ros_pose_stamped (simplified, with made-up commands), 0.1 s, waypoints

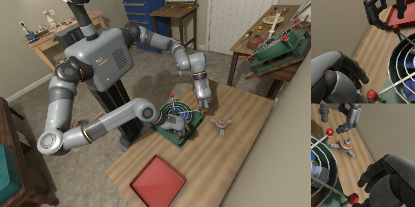R 552 -96 144, 1 0 -100, 85 53 1, 30, tips 17 23 123, 26 70 124, 6 69 124, -13 40 67. L 577 101 145, 1 0 -100, -68 74 0, 29, tips 17 -24 124, 26 -70 124, 6 -69 124, -13 -40 67. Base. Camera 773 -376 731, -51 47 -72, 80 57 -20
right_pose: {position: {x: 0.5519, y: -0.0958, z: 0.1438}, orientation: {x: 0.482, y: 0.876, z: 0.002, w: 0.002}}
right_gripper: {position: 0.0297}
right_thumb: {thumb_x: 0.0171, thumb_y: 0.0234, thumb_z: 0.1230}
right_index: {index_x: 0.0256, index_y: 0.0699, index_z: 0.1244}
right_middle: {middle_x: 0.0056, middle_y: 0.0694, middle_z: 0.1241}
right_ring: {ring_x: -0.0131, ring_y: 0.0403, ring_z: 0.0670}
left_pose: {position: {x: 0.5767, y: 0.1014, z: 0.1451}, orientation: {x: -0.362, y: 0.932, z: 0.000, w: 0.005}}
left_gripper: {position: 0.0295}
left_thumb: {thumb_x: 0.0171, thumb_y: -0.0237, thumb_z: 0.1237}
left_index: {index_x: 0.0256, index_y: -0.0699, index_z: 0.1244}
left_middle: {middle_x: 0.0056, middle_y: -0.0694, middle_z: 0.1241}
left_ring: {ring_x: -0.0131, ring_y: -0.0404, ring_z: 0.0671}
base: {forward: 0.0000, left: 0.0000, turn_left: 0.000}

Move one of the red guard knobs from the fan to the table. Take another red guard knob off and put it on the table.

right_pose: {position: {x: 0.5507, y: -0.0949, z: 0.1300}, orientation: {x: 0.482, y: 0.876, z: 0.000, w: 0.005}}
right_gripper: {position: 0.0272}
right_thumb: {thumb_x: 0.0171, thumb_y: 0.0254, thumb_z: 0.1230}
right_index: {index_x: 0.0256, index_y: 0.0679, index_z: 0.1244}
right_middle: {middle_x: 0.0056, middle_y: 0.0674, middle_z: 0.1241}
right_ring: {ring_x: -0.0129, ring_y: 0.0402, ring_z: 0.0667}
left_pose: {position: {x: 0.5755, y: 0.1019, z: 0.1308}, orientation: {x: -0.365, y: 0.931, z: 0.000, w: 0.004}}
left_gripper: {position: 0.0256}
left_thumb: {thumb_x: 0.0171, thumb_y: -0.0277, thumb_z: 0.1237}
left_index: {index_x: 0.0256, index_y: -0.0679, index_z: 0.1244}
left_middle: {middle_x: 0.0056, middle_y: -0.0674, middle_z: 0.1241}
left_ring: {ring_x: -0.0131, ring_y: -0.0404, ring_z: 0.0675}
